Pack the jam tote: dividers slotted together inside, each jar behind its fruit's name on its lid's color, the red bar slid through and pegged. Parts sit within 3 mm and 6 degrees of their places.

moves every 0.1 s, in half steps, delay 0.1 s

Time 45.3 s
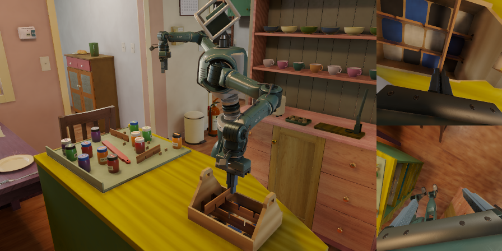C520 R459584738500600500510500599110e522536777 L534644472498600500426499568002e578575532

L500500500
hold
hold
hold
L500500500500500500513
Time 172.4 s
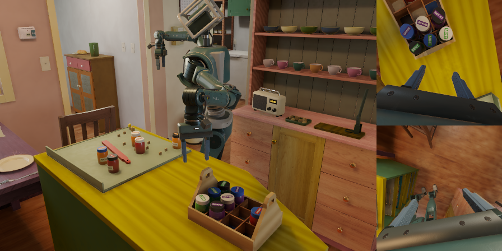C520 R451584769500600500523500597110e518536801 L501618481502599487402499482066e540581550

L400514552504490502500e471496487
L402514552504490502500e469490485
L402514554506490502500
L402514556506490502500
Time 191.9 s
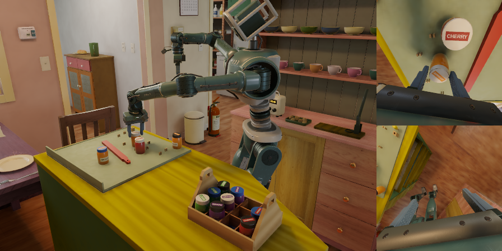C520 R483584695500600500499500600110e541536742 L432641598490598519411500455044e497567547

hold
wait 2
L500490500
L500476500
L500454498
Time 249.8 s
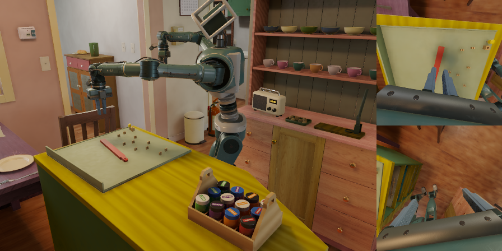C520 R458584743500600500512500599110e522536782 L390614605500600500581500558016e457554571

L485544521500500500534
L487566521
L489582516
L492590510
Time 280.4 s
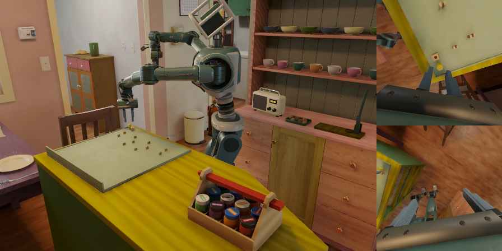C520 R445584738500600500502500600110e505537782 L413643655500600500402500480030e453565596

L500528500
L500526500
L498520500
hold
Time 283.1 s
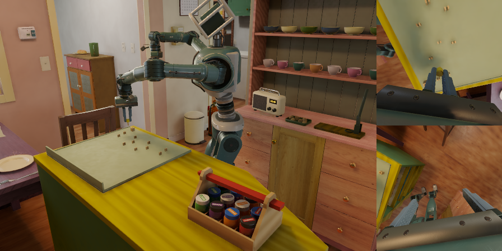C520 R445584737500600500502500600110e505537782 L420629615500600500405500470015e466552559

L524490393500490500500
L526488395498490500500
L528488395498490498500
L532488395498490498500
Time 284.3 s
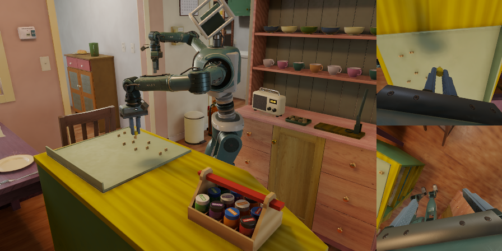C520 R445584738500600500502500600110e505537782 L442622554500600500413500450015e509558526

L554486406500488498500
L559486408498490498500
L561488410498490498500
L563488412500490500500
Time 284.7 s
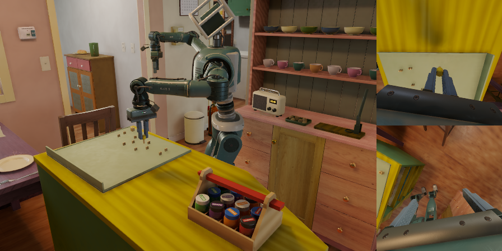C520 R445584738500600500502500600110e505537782 L455618532500600500418500443015e530566523

L565488411500488500500e562536504
L567488413500488500500e558540508
L571488417500490498500
L573488419500490498500
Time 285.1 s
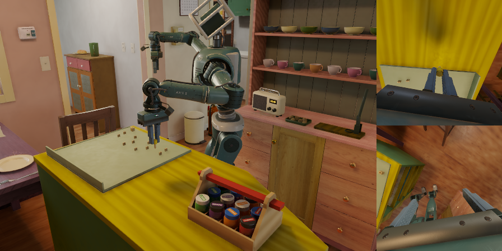C520 R445584737500600500502500600110e505536782 L469616514499600501422500437015e542574525

L575490419498490498500
L575490421498490500500e540504508
L575490423500490500500e542488508
L575490423500490500500e536480507
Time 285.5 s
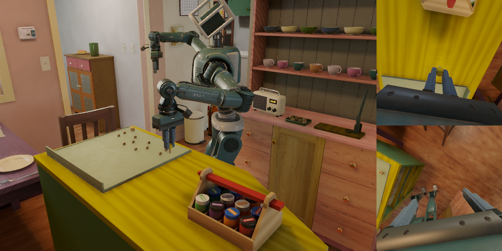C520 R445584738500600500502500600110e505537782 L484614497499600500427500431015e551575527

L577490423500490500500e532480507
L577492425498492498500
L573496427498494498500
L566504435500496500500
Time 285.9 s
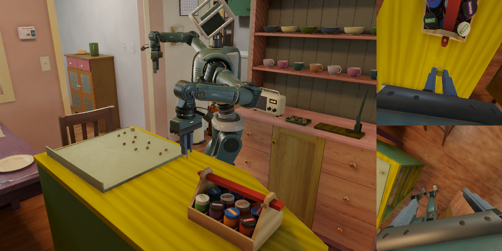C520 R445584738500600500502500600110e505537782 L500612481500600500431500427015e557572528

L552510448
L531514469
L514516487
L504512496
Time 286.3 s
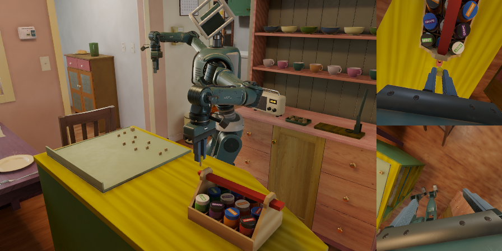C520 R445584737500600500502500600110e505537782 L507614474499600500432500427015e558572528

hold
L498502500
hold
hold
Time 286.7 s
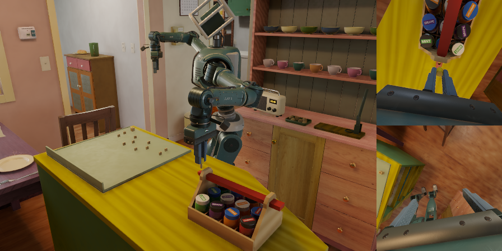C520 R445584738500600500502500600110e505537782 L507615474500600500432500427015e558572528

hold
L500500500
L502504500
L506508498
L508510498
L506510498
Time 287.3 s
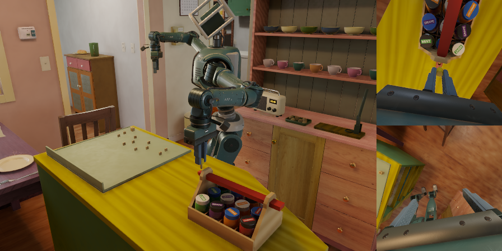C520 R445584738500600500502500600110e505537782 L508616473500600500432500427015e558572529

L502512500
L500512500
L500512500
L500512500
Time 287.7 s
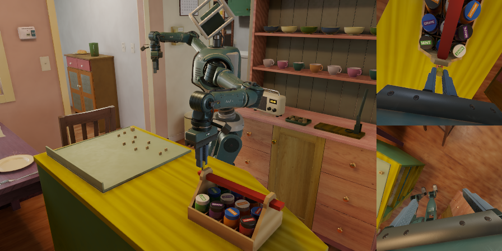C520 R445584738500600500502500600110e505537782 L509619473500600500432500427015e559573529

L500512500
L500512500
L498514500
L500514500
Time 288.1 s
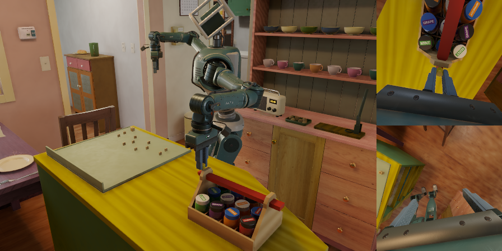C520 R445584738500600500502500600110e505537782 L509621473499600500432500427015e559573529

L500516500
L500516502
L500516502
L500514502
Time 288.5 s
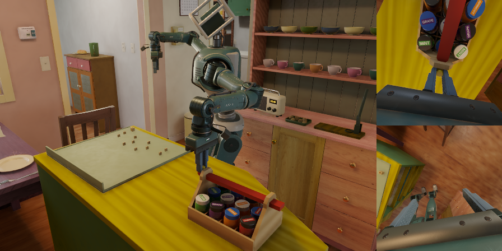C520 R445584738500600500502500600110e505537782 L509623473499600500432500427015e559573529

L500516502
L500520502
L500524504
L500530504
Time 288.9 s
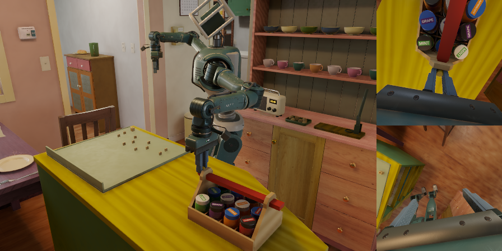C520 R446584738500600500502500600110e505537782 L509624473499600499432499426015e559573529

L500534504
L502536504
L500504498502500500500
hold
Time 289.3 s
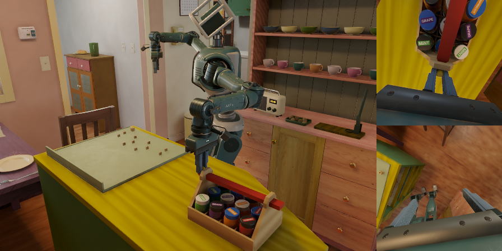C520 R446585738500600499502501600110e505537782 L508624474499600498432498427015e559573529

hold
hold
hold
hold
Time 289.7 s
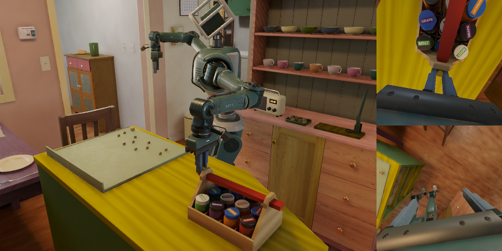C520 R445584738500600500502500600110e505537782 L508624473499600499432499426015e559573529

L500502502502500500500
L500500502502500500514
L500498500
hold
hold
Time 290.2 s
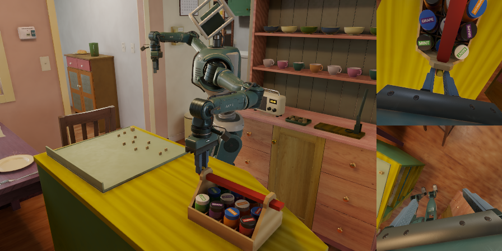C520 R445584738500600500502500600110e505537782 L509624473499600500432500426029e559573529

hold
hold
L500492500
L500480502
L498462504
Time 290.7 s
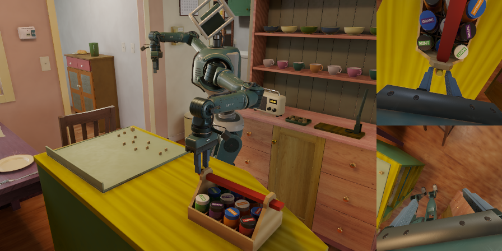C520 R445584737500600500502500600110e505537782 L509623473499600500432500426029e559573529

L496448510
L485440531
L472438555e512480504
L463446573e518466505
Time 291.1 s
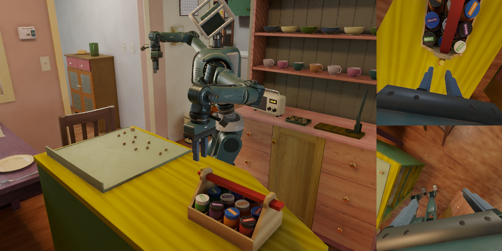C520 R445584737500600500502500600110e505537782 L506612478499600500432499427029e560571529

L457458584e518456505
Re500498498 L455466588e512456506
L457472584e506464504
L463480575
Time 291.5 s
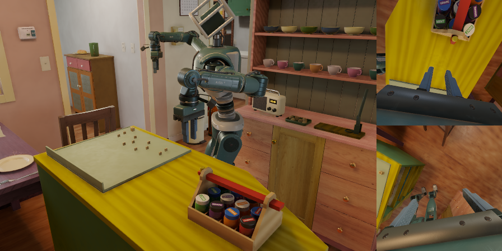C520 R445584738500600500502500600110e505536782 L498603495500600500432500426029e563563530

L468486561
L478496541e500488500
L487506525e502480502
L494506510
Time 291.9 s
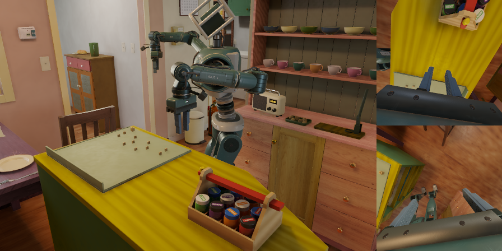C520 R445584737500600500502500600110e505536782 L492601507500600500432500426029e563559530

hold
hold
hold
hold
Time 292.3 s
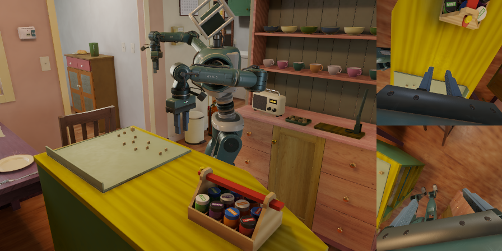C520 R445584738500600500502500600110e505536782 L492601507500600501432500426029e563558530

hold
hold
hold
hold
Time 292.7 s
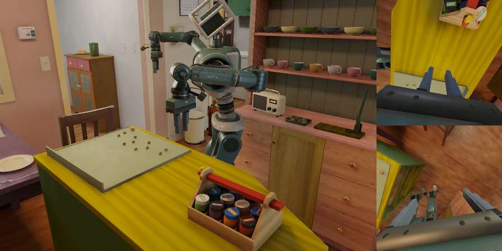C520 R445584738500600500502500600110e505536782 L492601507500600501432500426029e563558530

hold
hold
hold
hold
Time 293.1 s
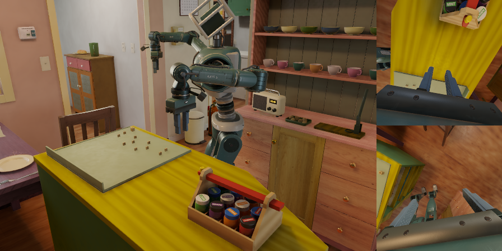C520 R445584738500600500502500600110e505536782 L492601507500600501432500426029e563558530

done
